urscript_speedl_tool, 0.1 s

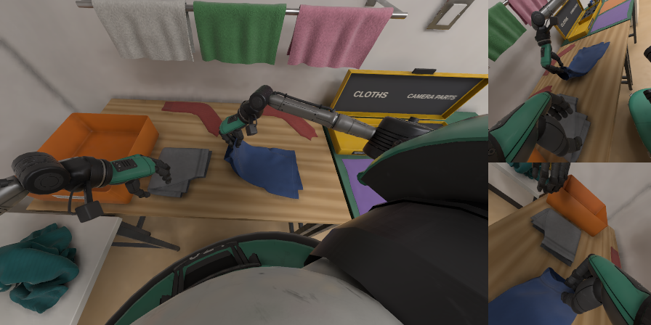R -35 483 392, 9 100 -2, -99 9 13, 1, tips 14 30 124, 20 47 124, 4 47 126, -13 47 122, -28 49 109. L -244 433 196, 0 100 0, -69 0 -72, 47, tips 15 -16 125, 21 -78 126, 4 -78 125, -12 -79 122, -27 -81 109. Base. Head -22 54. Camera 573, 1 84 55, 100 -2 0

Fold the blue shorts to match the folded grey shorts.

speedl(in_tool([0.005, -0.084, -0.074, -0.11, 0.01, -0.01]), a=5) # right
rq_move(254) # right
set_thumb([0.000, 0.000, 0.000]) # right
set_index([0.000, 0.000, 0.000]) # right
set_middle([0.000, 0.000, 0.000]) # right
set_ring([0.000, 0.000, 0.000]) # right
set_little([0.000, 0.000, 0.000]) # right
speedl(in_tool([0.000, 0.000, 0.000, 0.00, 0.00, 0.00]), a=5) # left
rq_move(130) # left
set_thumb([0.000, 0.000, 0.000]) # left
set_index([0.000, 0.000, 0.000]) # left
set_middle([0.000, 0.000, 0.000]) # left
set_ring([0.000, 0.000, 0.000]) # left
set_little([0.000, 0.000, 0.000]) # left
set_base([0.000, 0.000, 0.00])
set_head([0.00, 0.00])
